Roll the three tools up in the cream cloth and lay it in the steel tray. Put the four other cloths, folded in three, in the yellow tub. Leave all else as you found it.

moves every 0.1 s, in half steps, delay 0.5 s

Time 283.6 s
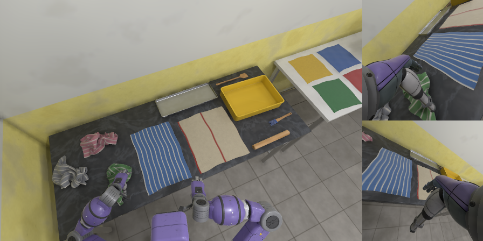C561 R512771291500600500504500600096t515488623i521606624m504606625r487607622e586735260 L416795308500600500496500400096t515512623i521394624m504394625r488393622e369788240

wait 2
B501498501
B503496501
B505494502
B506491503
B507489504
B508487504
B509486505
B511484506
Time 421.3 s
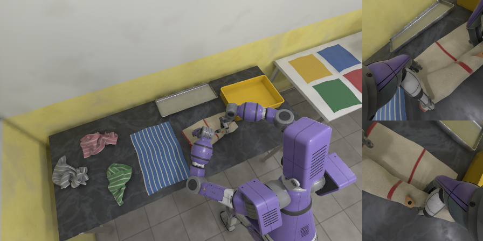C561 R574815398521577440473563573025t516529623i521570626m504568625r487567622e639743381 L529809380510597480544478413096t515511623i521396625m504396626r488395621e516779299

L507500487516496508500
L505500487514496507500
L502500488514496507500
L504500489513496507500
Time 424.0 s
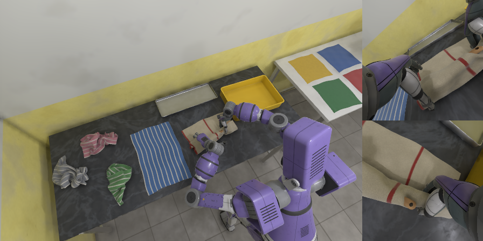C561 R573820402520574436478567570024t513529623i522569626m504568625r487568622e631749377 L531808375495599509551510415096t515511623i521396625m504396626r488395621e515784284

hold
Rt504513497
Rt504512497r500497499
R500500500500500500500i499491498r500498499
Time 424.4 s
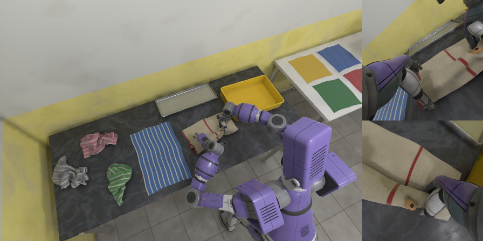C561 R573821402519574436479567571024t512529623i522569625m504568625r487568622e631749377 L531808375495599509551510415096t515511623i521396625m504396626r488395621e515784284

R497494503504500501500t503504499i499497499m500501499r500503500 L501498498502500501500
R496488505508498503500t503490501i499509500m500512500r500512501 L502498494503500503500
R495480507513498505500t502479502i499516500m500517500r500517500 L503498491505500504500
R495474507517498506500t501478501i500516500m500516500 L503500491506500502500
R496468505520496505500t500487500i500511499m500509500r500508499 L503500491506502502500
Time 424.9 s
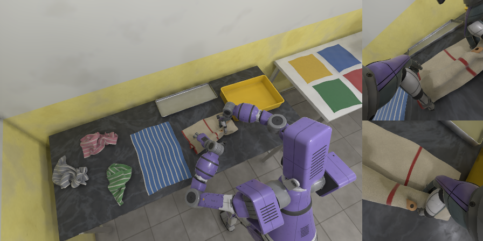C561 R573821403519574436479567571024t512529623i522568625m504567625r487568622e631749377 L531808375495599509551510415096t515511623i521396625m504396626r488395621e515784284

R497464503521496506500i500503500r500503499 L503500492505502504500
R497466501521496507500r500501500 L503500492505502504500
R497468501520496509500m500499500 L502500494505500504500
R496472499521496507500m500499500e523462508 L503500492506500502500e494494487
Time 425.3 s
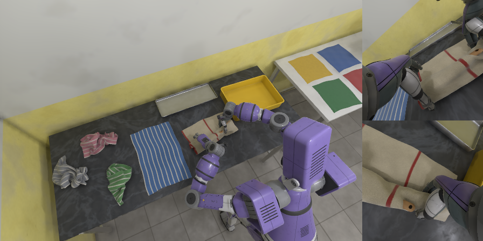C561 R572818404517580443476560577057t515511625i521583626m504583625r487585622e635745380 L531808374493599512551514415096t515511623i521396625m504396626r488395621e514784282

R497474497521496507500 L503502492506502502500
R499478496521496507500t500501500 L501502490505502504500
R503480492520494509500 L503500491505502504500
R501482490520494509500 L503500491505500504500
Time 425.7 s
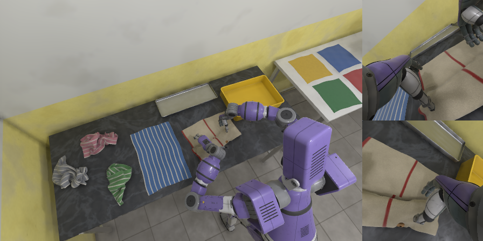C561 R571811405515589457471545584065t515507624i521587625m504587625r487587621e641738383 L532808373490598516550519415096t515511623i521396625m504396626r488395621e514784279

R502484488520496509500 L504500489506500502500
R503484486520496509500 L504500489508502503500
R504486482520496509500 L504502489507502505500
R504488482520496509500 L506502489505500504500
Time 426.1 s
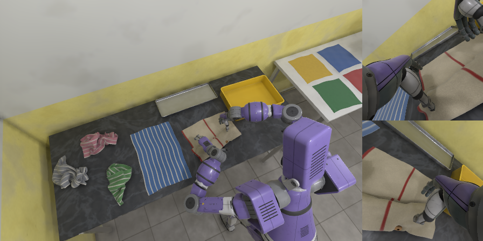C561 R571806405510595472466530589064t515507624i521586626m504586625r487587621e646731384 L532808371488597520548523415096t515511623i521396625m504396626r488395621e513783276

R505490480521496507500 L506502489505500504500
R505492480523496508500 L504502489507500505500
R505496480521496507500 L505502487508502503500
R505500480520496509500 L505502487506502502500
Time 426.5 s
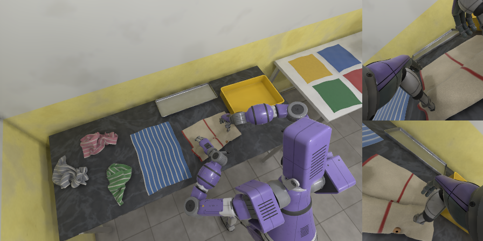C561 R571803403504599487461513591064t515507624i521586626m504586625r487587621e650726384 L533808369486596525547528416096t515511623i521396625m504396626r488395621e513783272

R505502480520496509500 L505502487505500504500
R507506479520498509500 L505502487507500505500
R506506477519498511500 L505502487507500505500
R505508474519496511500 L505502487505500504500
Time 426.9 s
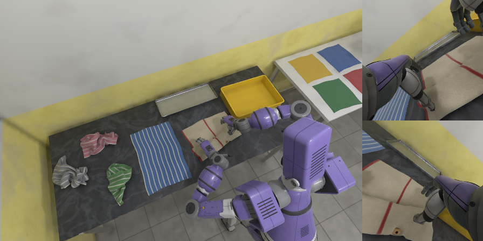C561 R572801399499600503458496591064t515507624i521586626m504586625r487587621e652724384 L534808366484594529546533418096t515511623i521396625m504396626r488395621e513783268

R508510473520496509500e491512501 L505504487506502502500
R508512473520498509500e484518498 L504504484508502503500
R508514471520498509500e480524497 L504502484507500505500
R508514473517498511500e476516496 L505502487505500504500
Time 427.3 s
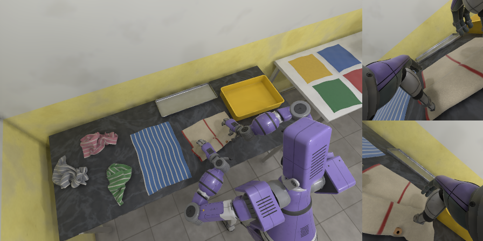C561 R573802395491598518457479588064t515507624i521586626m504586625r487587621e653726385 L535809364481592534544539419096t515511623i521396625m504396626r488395621e513783264

R508516477514498507500e472508494 L506504489506502502500
R504510482513498507500e462494488 L503502491
R503508486509498505500e459480485 L501502492501500503500
Re477484492
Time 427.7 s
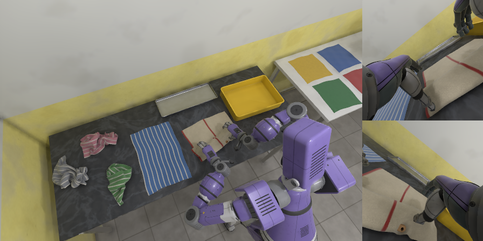C561 R574804390483593533457463583064t515507624i521586626m504586625r487587621e650730384 L536809361479590538543544421096t515511623i521396625m504396626r488395621e513782260

L502500501
hold
hold
hold
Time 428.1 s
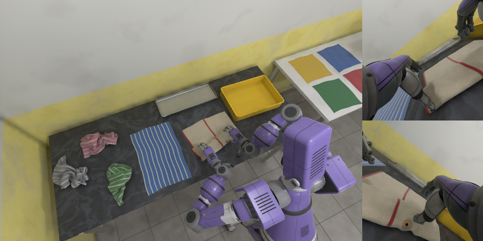C561 R575806386478588541458453578064t515507624i521586626m504586625r487587621e643729383 L536809359478589541541546422096t515511623i521396625m504396626r488395621e513782257

Lt517490502i501493497m500497499
Lt547462496i502484493m500485497r499492498
Lt558432479i504470482m500471492r498483494
Lt536415459i505469476m500464485r496470485
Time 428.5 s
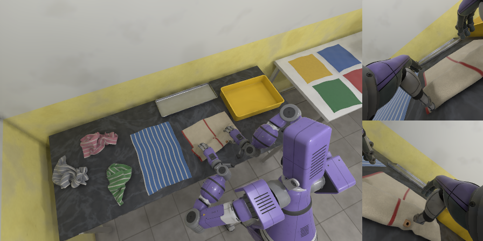C561 R575806386478588541458453578064t515507624i521586626m504586625r487587621e642728382 L537809359478589541541546422096t515511623i521396625m504396626r488395621e514782257

Lt495422455m501472484r496470480
Lt478451470i502490489
Lt483479487m500491491r498491490
Lt491493496m500494494r499497496
Rt501500500 Lt496498499
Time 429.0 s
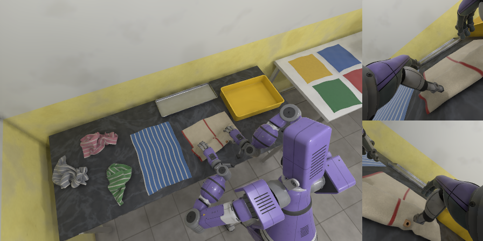C561 R575806386478588541458453578064t515507624i521586626m504586625r487587621e642728382 L537809359478589541541546422074t573461613i524372612m504372620r486382617e514782257

Rt516508501i501510499m500504501 Lt497499500
Rt544532494i502527493m500519501r500510500
Rt554556478i504544482m500542494r498529496
Rt535571460i504539479m500551485r496547483
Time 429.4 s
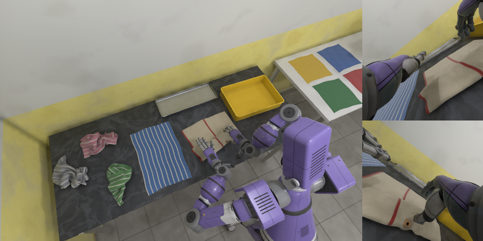C561 R575806386478588541458453578064t515507624i521586626m504586625r487587621e642728382 L537809359478589541541547422028t559398575i527360601m504349604r482356598e514782257

Rt498567456i503527480m501539482r496540481
Rt485541472m501520487r498522486
Rt485519487i501507493m500510491r499509492
Rt491506497m500507493r499506494
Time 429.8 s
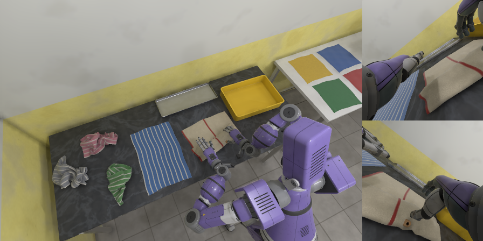C561 R575806386478588541458453578062t547526623i522606622m504599627r487594622e642728382 L537809359478589541541546422028t555396574i527360601m504346602r482356597e514782257

Lt501500500
Lt511508504i498501501m500508508r500501502
Rm500501499r500501499 Lt523533520i494513511m499542523r501522516
Lt514562538i491526519m500589510r504574518
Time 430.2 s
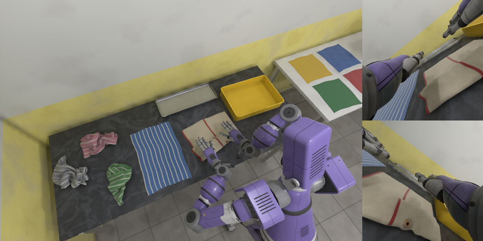C561 R575806386478588541458453578029t562600576i526641599m505647608r483639603e642728382 L537809359478589541541546422028t555396574i527360601m504346602r482356597e514782257

Lt479584544i492529517m501593470r507598482
Lt441585530m502561453r506573454
Lt447554512i498509504r504528454
Lt468528498m501504489
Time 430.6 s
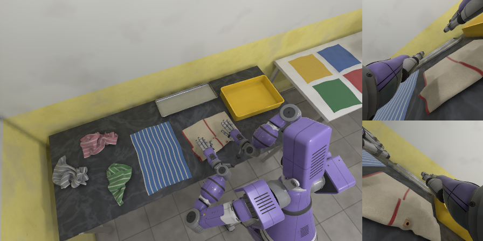C561 R575806386478588541458453578030t555604575i527644597m504653603r482645598e642728382 L537809359478589541541546422029t562401578i525362603m504352608r482357599e514782257

Lt488510497m501501494r500500492
hold
Lm500500497
Rt511492504i498495505m500493506r500498502
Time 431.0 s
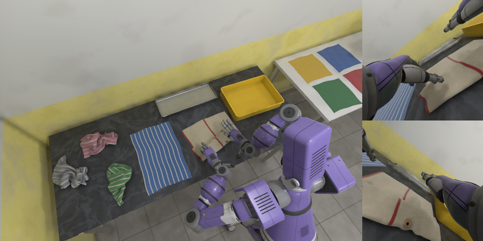C561 R575806386478588541458453578030t555604575i527644597m504654602r482645597e642728382 L537809359478589541541546422057t536495626i516393623m505455584r489459580e514782257

Rt523468520i494484515m499452524r501480515
Rt514438538i491476520m500408507r504429519
Rt479416545i492470520m502406467r507403485
Rt441415530i495477513m502444454r506425451
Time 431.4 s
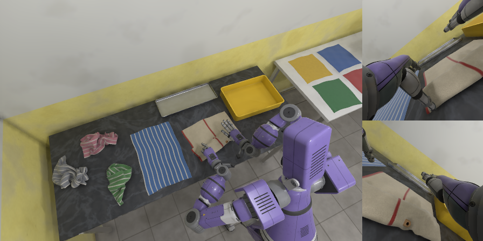C561 R575806386478588541458453578030t555604575i527644597m504654602r482645597e642728382 L537809359478589541541546422071t515512623i516394624m506457575r490460566e514782257

Rt450445511
Rt468472498i499495502
Rt488490497m501499494r500500494
Rt494503500i500497501 Lt500492502i500503501
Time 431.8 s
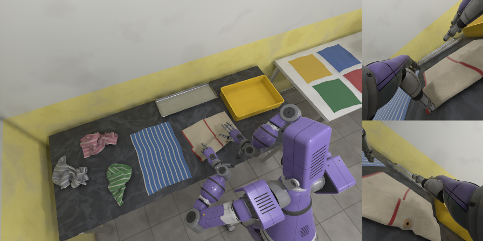C561 R575806386478588541458453578026t576560604i519624614m504578621r485593619e642728382 L537809359478589541541546422072t515512623i516394624m506457575r490460566e514782257

Rt497509501i499495501m500500496 L500498500t500487502i499508502
R502500501497500497500i500496501e511506504 L499494502499500497500t500485501i499512501
R506500502495500496500t500506500i500494500e521508507 L497490503497500497500t500489500i500514501
R508500503493498495500t500505500i500494500e523508506 L499490504495500496500t500491500i500511500
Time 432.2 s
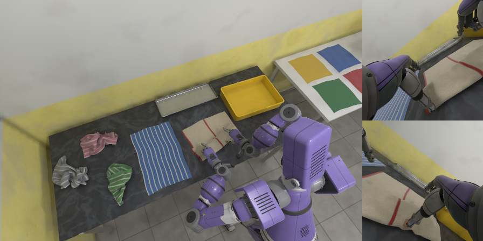C561 R575806386478588541458453578069t519490624i515605624m506544579r490540568e642728382 L537809359478589541541546422072t515512623i516394624m506457575r490460566e514782257

R506500502492498497500t500505500i500494500 L498490506493500495500t500489500i500512500
R507500505492498497500t500505500i500494500 L497488508493498495500t500487500i500511500
R507502505493498495500t500505500i500494500 L495488509492498497500i500511500
R508502503493498495500t500505500i500494500 L497488509492500497500t501493499i501508499m500500499r500500499
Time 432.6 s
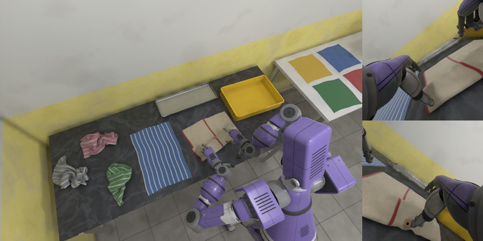C561 R575806386479589540458455579059t515498624i515600625m506544574r490540566e644729383 L536809359479589540542546421052t515498625i515405626m506457575r490460566e513782258

R506502502491498495500t500505500i500494500 L495490509493500495500t500502500i500502500r501500500
R505502504491498495500t500504500i500494500 L495490509493500495500t500502500i500501500
R505504504491498495500t500504500i500494500 L494490511493500495500t500488498i501513498m500500499r500500499
R507504505493498495500t500504500i500495500 L496492511493500495500t500498500i500501500m500500501r499500500
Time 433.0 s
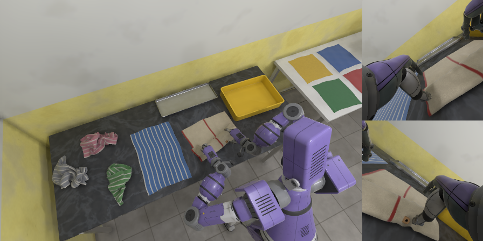C561 R577807386481592535456460580049t515504624i515591625m506544574r490540566e648728384 L536806360481591536544541420031t515484625i515420626m506457575r490460566e512781262

R508504503493498495500t500504500i500495500 L495492513495498496500m500500501
R506504502493498495500t500503500i500495500 L495492513494498498500r500500501
R506504502491500495500t500503500i500495500 L493492513492500497500
R506504502491500495500t500504500i500495500 L493494513493500495500
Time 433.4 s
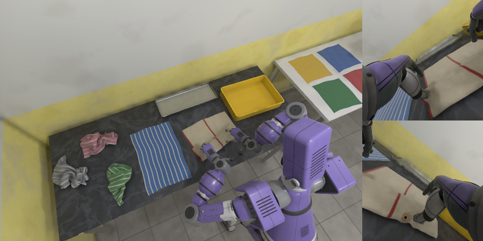C561 R578807387484594529453467582039t515509624i515584625m506544574r490540566e651727384 L535804362483594531545535418027t515483625i515426625m506457574r491460566e511781265

R506504502491498495500t500504500i500495500 L495496513493500495500
R505504504493498495500t500504500i500496500 L495496513493500495500
R505506504493498495500t500504500i500496500 L493496514493500495500
R504508501491498495500t500504500i500496500 L492496516493500495500
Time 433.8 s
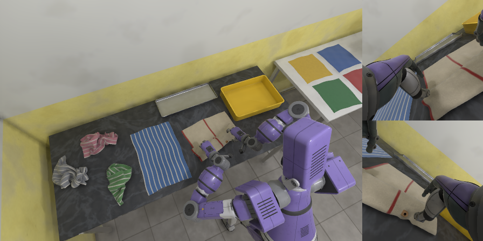C561 R580808387487596524451473583032t515513624i515577625m506544574r490540566e653725384 L534803364486595526546530417024t515481625i515426625m506457574r490460566e511781270

R504508501491498495500t500504500i500496500 L491496518492500497500
R504508501493500495500t500504500i500496500 L493496519491500495500
R506510502493500495500t500505500i500496500 L491498520491500495500
R504512501491498495500t500505500i500495500 L490496522493500495500e499492527
